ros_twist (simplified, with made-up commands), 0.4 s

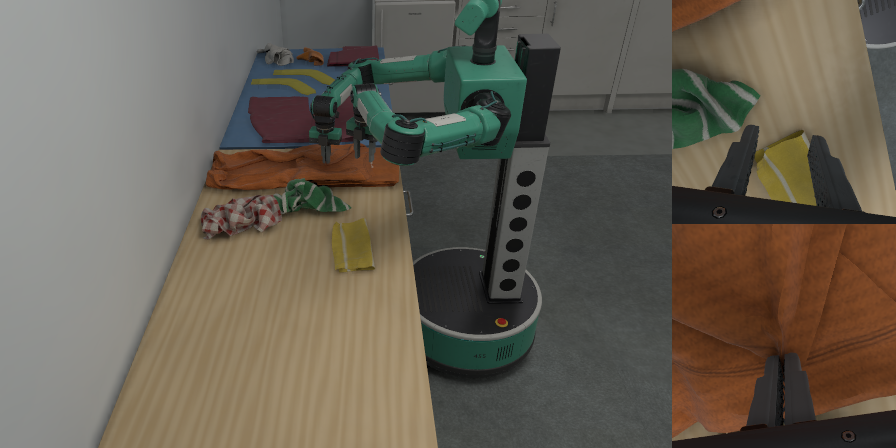R 579 -40 862, 0 1 -100, -98 21 0, 3. L 442 169 984, 1 0 -100, -87 50 -1, 41. Base. Camera 474 1891 1896, 3 -82 -57, -100 -2 -3

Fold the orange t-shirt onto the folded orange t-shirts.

right_twist: {linear: {x: 0.002, y: 0.010, z: -0.016}, angular: {x: 0.00, y: 0.01, z: -0.01}}
right_gripper: {position: 0.000}
left_twist: {linear: {x: 0.000, y: 0.000, z: 0.000}, angular: {x: 0.00, y: 0.00, z: 0.00}}
left_gripper: {position: 0.041}
cmd_vel: {linear: {x: 0.000, y: 0.000}, angular: {z: 0.000}}
